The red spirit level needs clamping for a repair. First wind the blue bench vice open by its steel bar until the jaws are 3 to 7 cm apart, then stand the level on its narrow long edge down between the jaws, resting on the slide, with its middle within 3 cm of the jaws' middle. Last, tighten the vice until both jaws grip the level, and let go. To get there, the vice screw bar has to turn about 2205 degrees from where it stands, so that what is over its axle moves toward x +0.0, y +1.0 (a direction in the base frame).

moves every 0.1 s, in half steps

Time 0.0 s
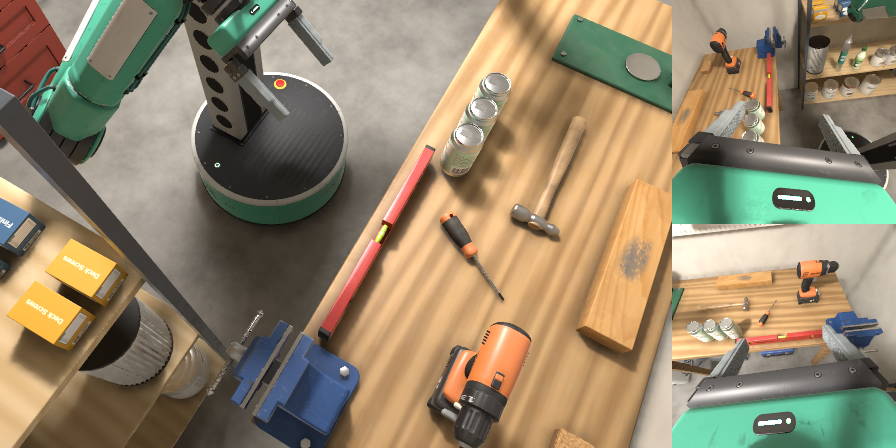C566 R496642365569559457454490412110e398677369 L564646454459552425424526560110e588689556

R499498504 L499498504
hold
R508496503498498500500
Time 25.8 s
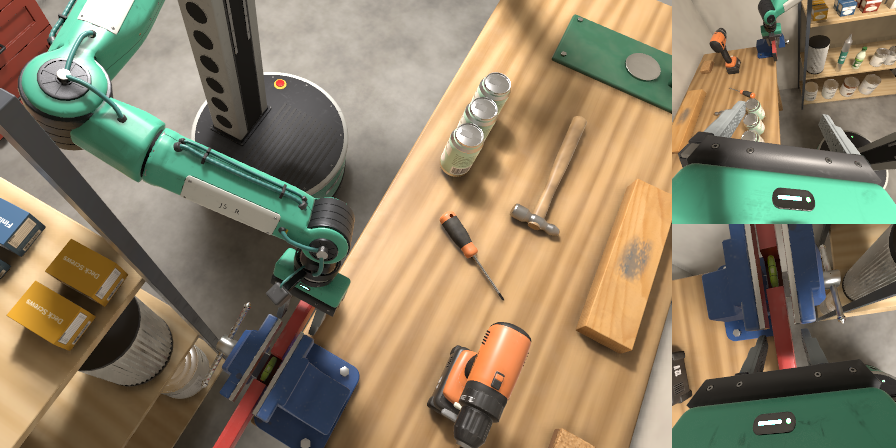C566 R492713301480590462412500548050e420637353 L564646454459552425424526560110e588689556

R518408539500502500500
R514406541494496489500
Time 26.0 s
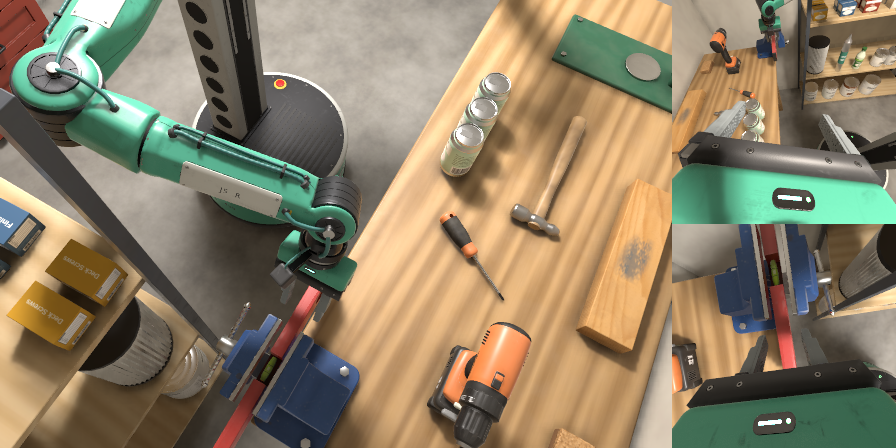C566 R494703305481590462412501548050e419636353 L564646454459552425424526560110e588689556

R501414541483486469500
R469436541473478457500
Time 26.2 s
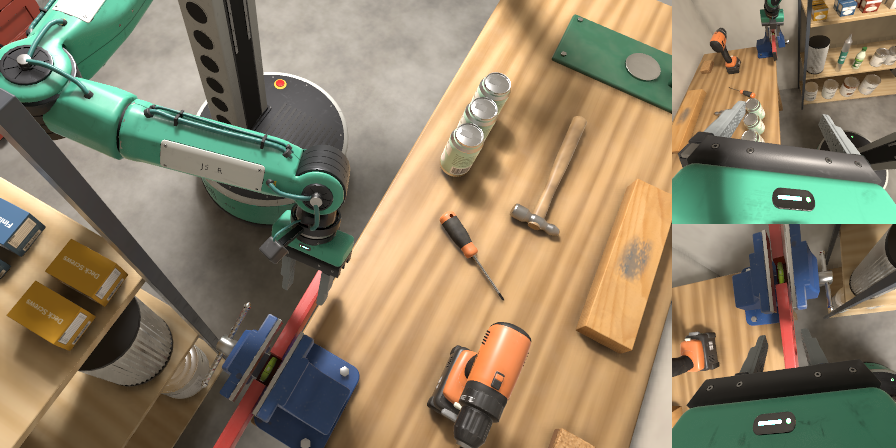C566 R494695309495589454410516542050e411636356 L565646454459552425424526560110e588689556

R430458545466472458500
R409480548463470478500e350548587
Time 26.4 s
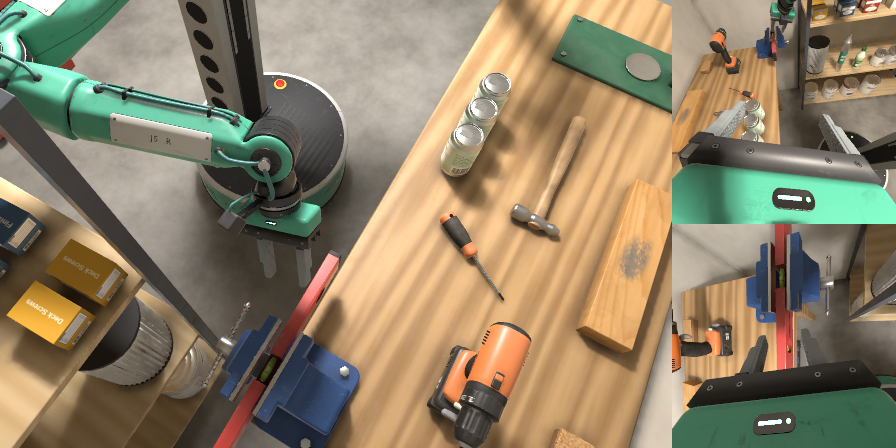C566 R485692314511582444410533529050e393640363 L564646454459552425424526560110e588689556

R408494544461468506500e386538578
R423506534465468531460
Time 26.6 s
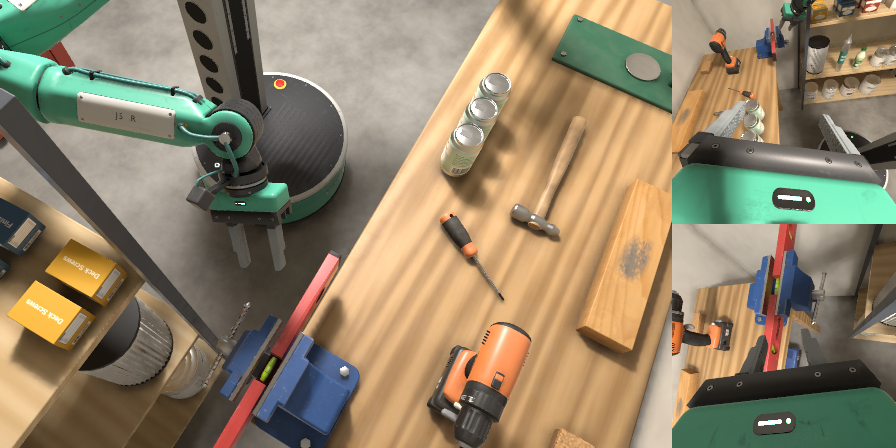C566 R476692318515574434406531514050e380645372 L563646454459552425424526560110e588689556

R436516522470472548460
R447522514477476555460
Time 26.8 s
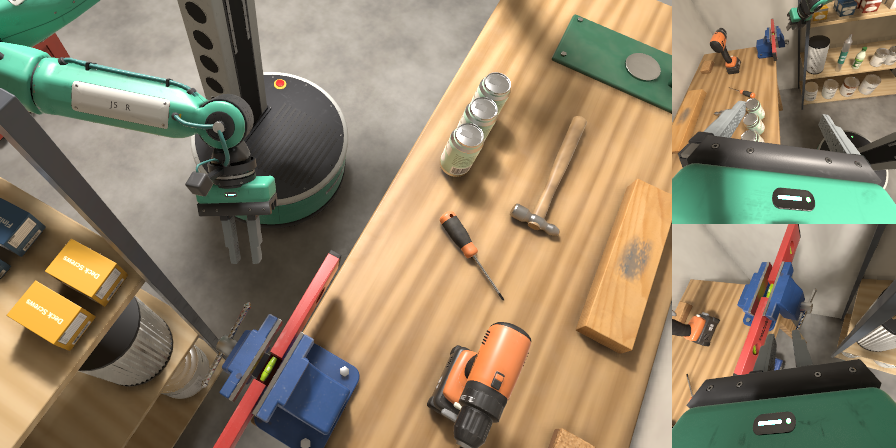C566 R470694320508569428401514502013e376645375 L564646454459552425424526560110e588689556

R452526508480478558476
R458528507482478558500 L497498504
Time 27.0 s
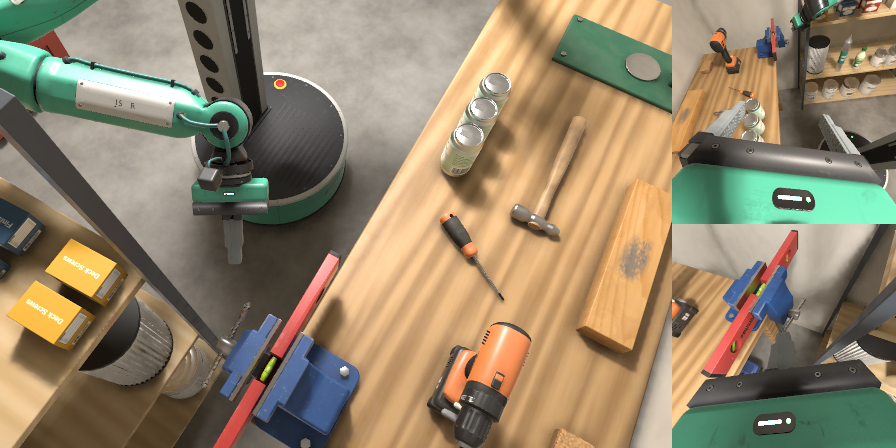C566 R465697320500565424400493494000e375643376 L564646454459552425424526560110e588689556

R464526506485476556500
R473524506487476557500
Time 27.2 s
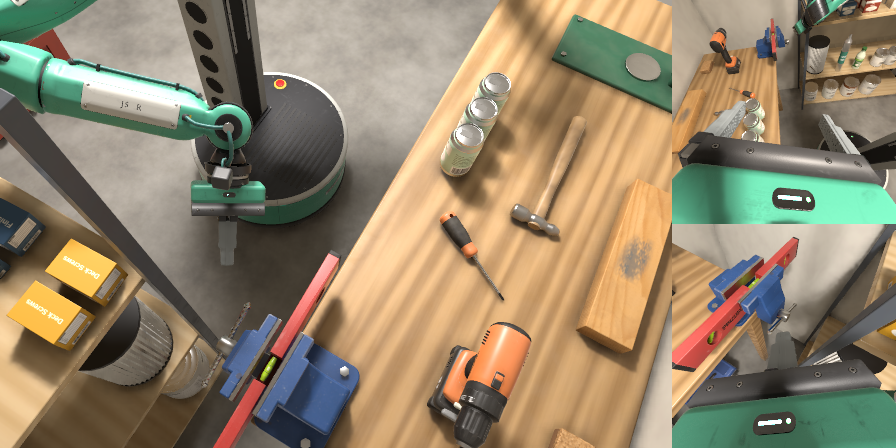C566 R462699320495561421405473486000e376641375 L564646454459552425424526560110e588689556

R477526504486474559500e523496484 L499498504
R479530503486474559500
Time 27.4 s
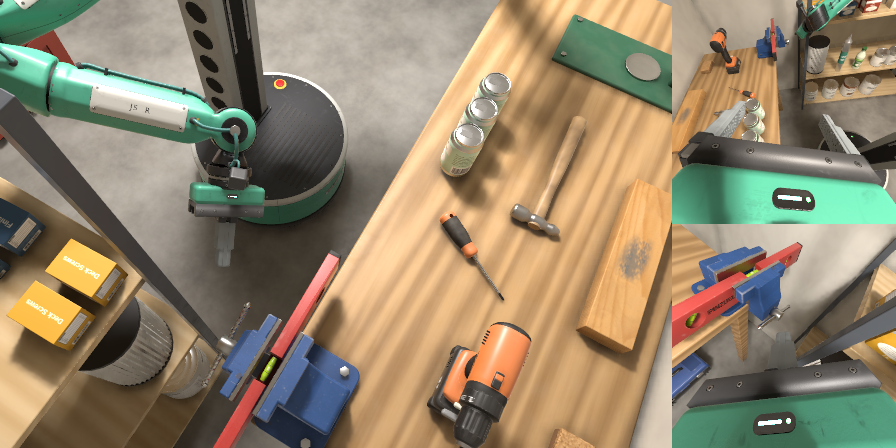C566 R460702320490555417414453479000e378640373 L564646454459552425424526560110e588689556

R482532499487474557500
R484538497487472557500
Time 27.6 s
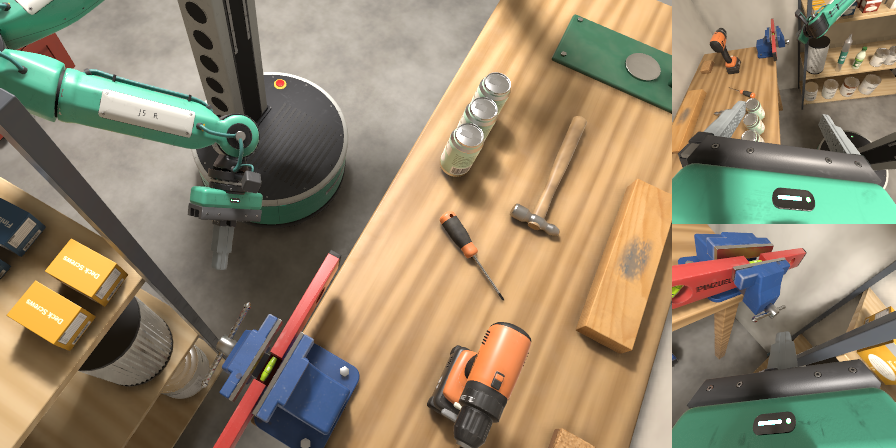C566 R458706320488549414428435474000e381640371 L564646454459552425424526560110e588689556

R487544494485470554500
R491550492483468552500
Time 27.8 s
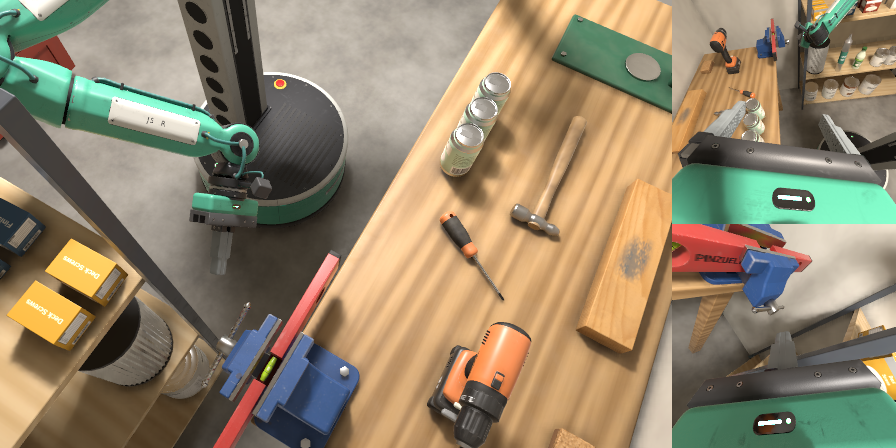C566 R457711319488542410446421471000e384639369 L564646454459552425424526560110e588689556

R496558489482466550500
R498568486478464547500
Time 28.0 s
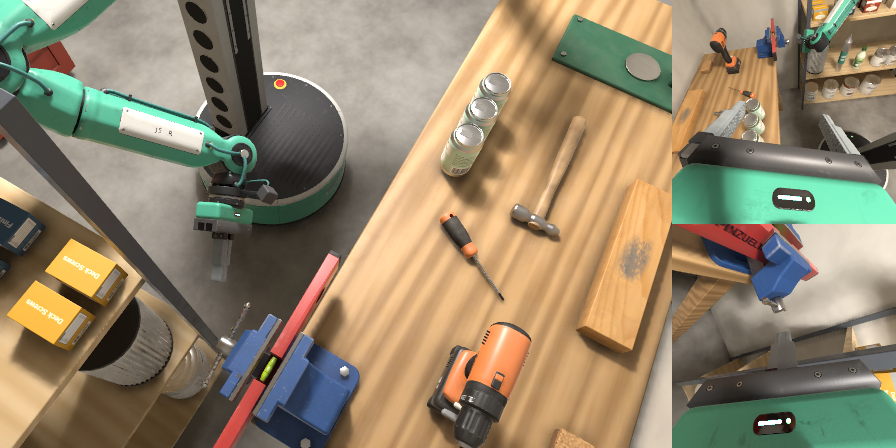C566 R457717317493534406464411471000e388640366 L564646454459552425424526560110e588689556

R503578480473464542500
R505574483472468532500
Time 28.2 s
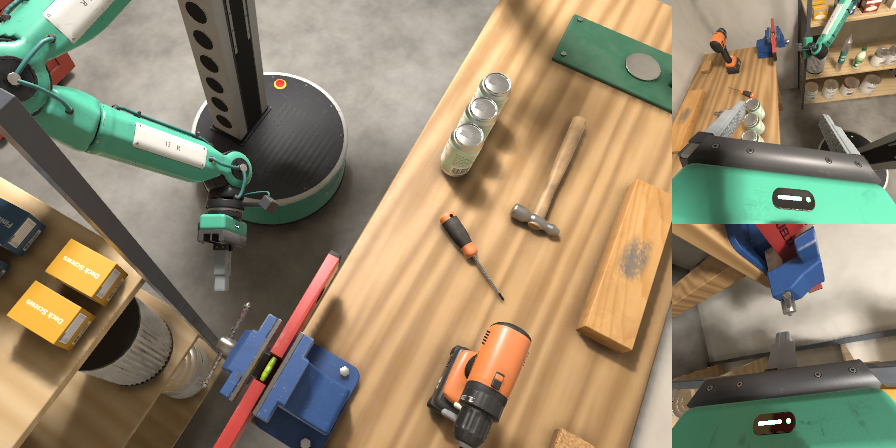C566 R457726315502523403482405477000e394642363 L564646454459552425424526560110e588689556

R506560487476476522500
R503536492484484512500
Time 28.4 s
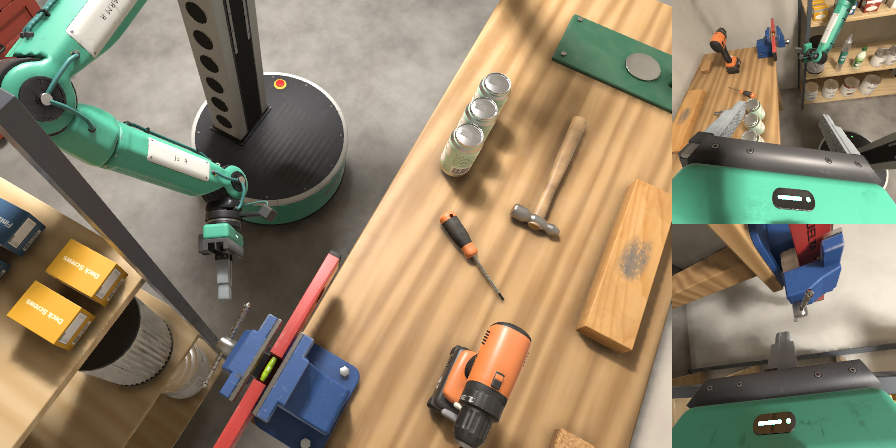C566 R458732313508516402490402483000e401646360 L564646454459552425424526560110e588689556

R502516498493492505500
R500504502
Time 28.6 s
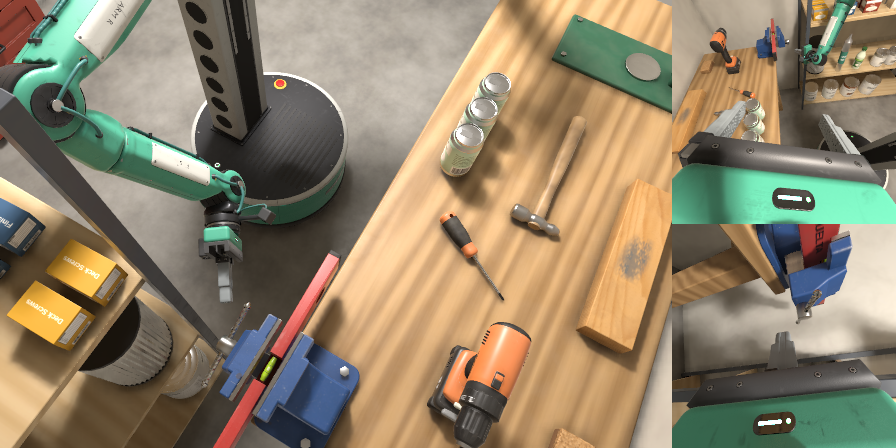C566 R458733313510514402491402485000e403647359 L564646454459552425424526560110e588689556

R500498502500500500500
hold
hold
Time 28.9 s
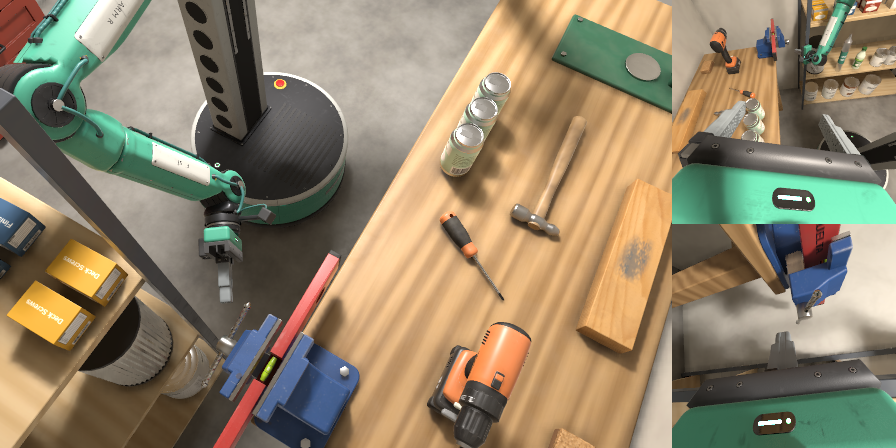C566 R458733312510514402491402485000e403647359 L564646454459552425424526560110e588689556

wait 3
R501496504
hold
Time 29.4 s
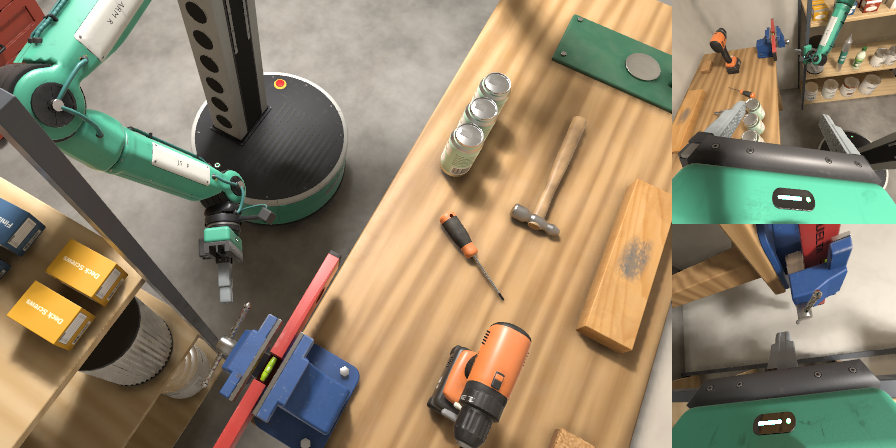C566 R458733313510514402491402485000e403647359 L564646454459552425424526560110e588689556

hold
hold
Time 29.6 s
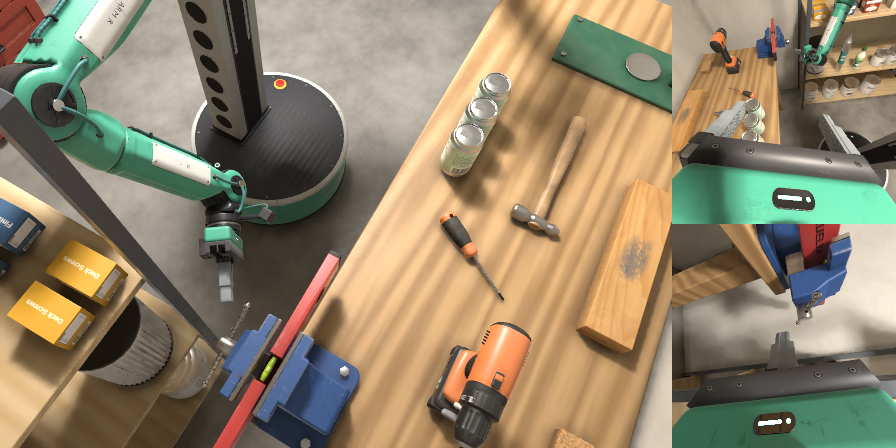C566 R458733313510514402491402485000e403647359 L564646454459552425424526560110e588689556

R502502478
R504504454
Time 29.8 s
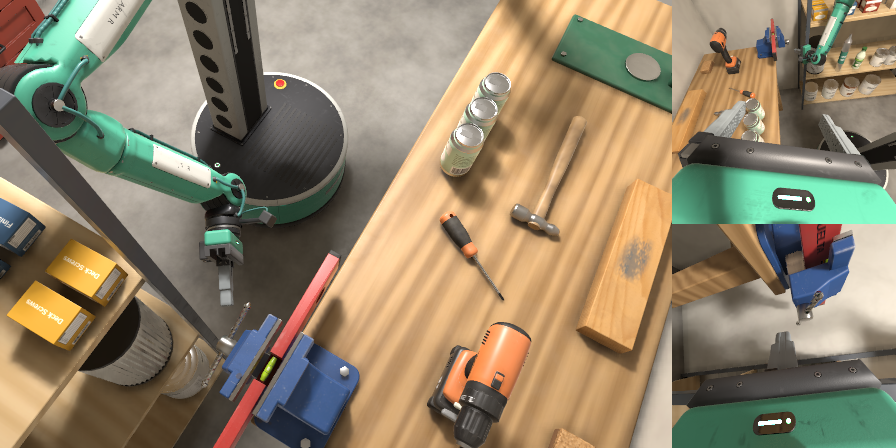C566 R458733309510514402491402485000e404647359 L564646454459552425424526560110e588689556

R506506442
R511502447
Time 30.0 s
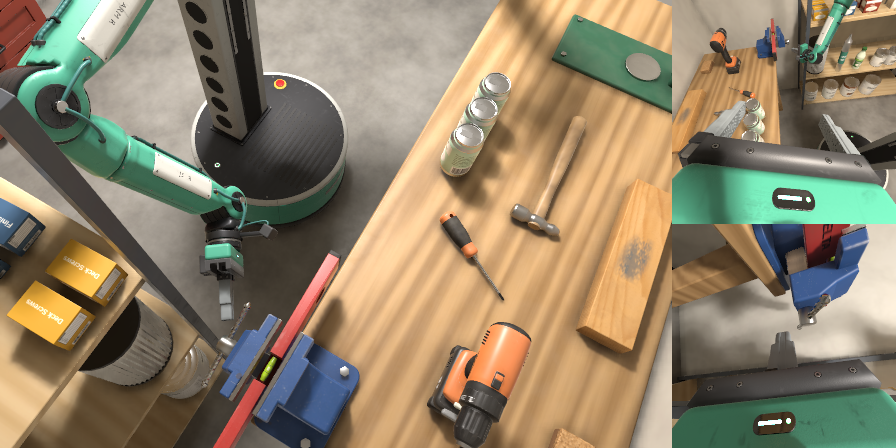C566 R459734303510514402491402485000e405648358 L564646454459552425424526560110e588689556

R530488464
R550466482
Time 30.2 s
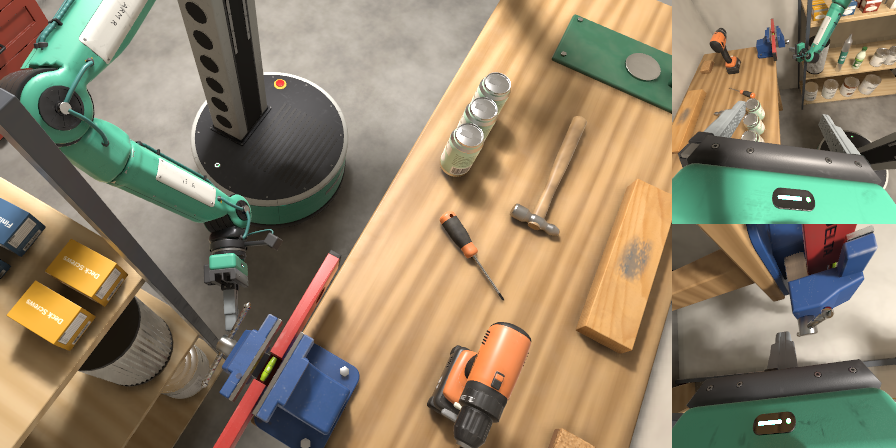C566 R463733299510514402491402485000e406648358 L564646454459552425424526560110e588689556

R541434497
R514410498
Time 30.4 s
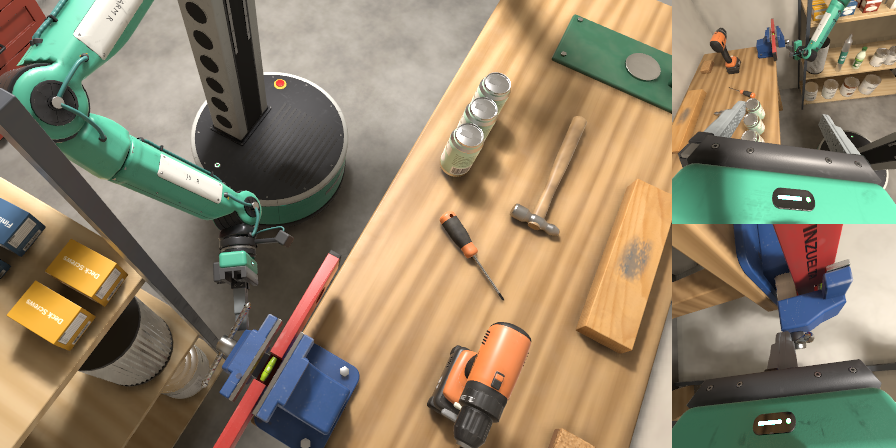C566 R467726299510515402491402484000e405647358 L564646454459552425424526560110e588689556

R485408479
R471408453494500499500
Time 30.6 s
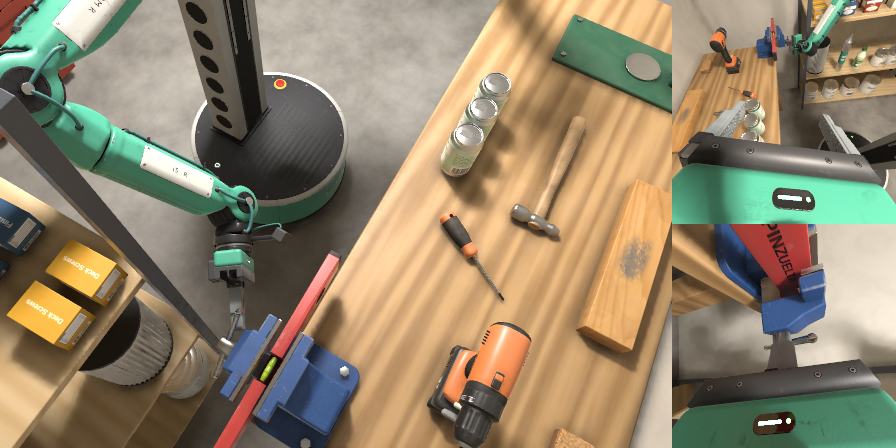C566 R466720296510518402492402481000e398644361 L564646453459553425424526560110e588689556

R461426431
R451458419
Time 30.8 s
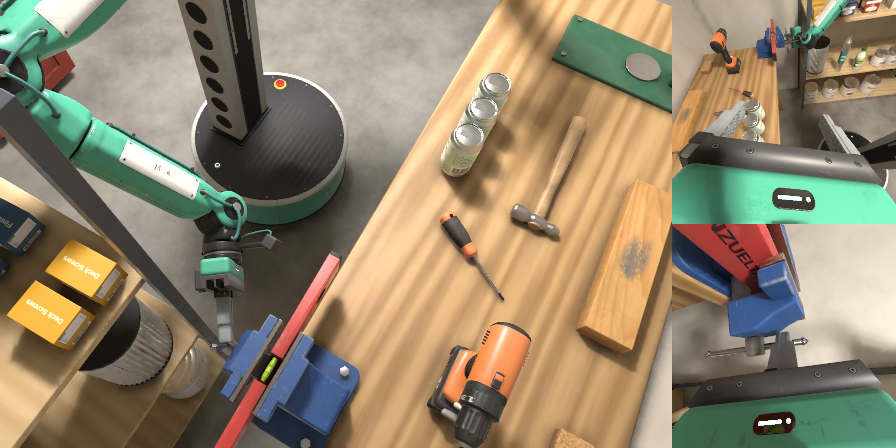C566 R462713289511515402491402484000e392641364 L564646455459552425424526560110e588689556

R455516420
R456552422
